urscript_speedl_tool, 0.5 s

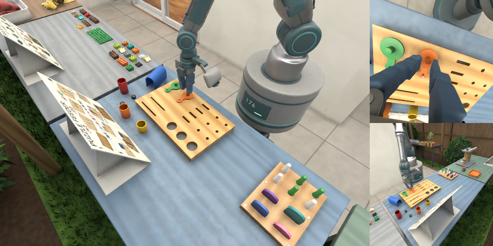R 25 655 721, 4 100 -7, 66 -8 -74, 23. Base. Camera 729, 1 78 63, 100 -1 0

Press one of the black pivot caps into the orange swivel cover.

speedl(in_tool([-0.174, -0.107, -0.045, -0.03, -0.04, 0.33]), a=5)
rq_move(168)
set_base([0.000, 0.000, 0.000])
